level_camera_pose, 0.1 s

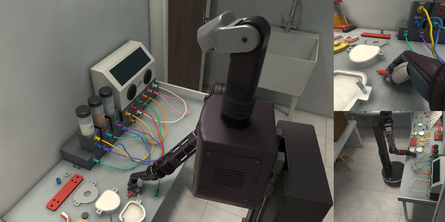R -145 1001 711, -36 80 -48, -80 0 60, 1, tips 14 29 104, 14 49 106, 6 36 58, -8 33 53, -17 33 47. Base. Camera 1012, 0 62 79, 100 0 0
R464750428464580452420500560001t500500500i500500500m500500500r500500500l500500500 B500500500

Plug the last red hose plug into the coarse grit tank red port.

R464751428464580452420500560000t503528486i506472484m500500497r500500498l500500498
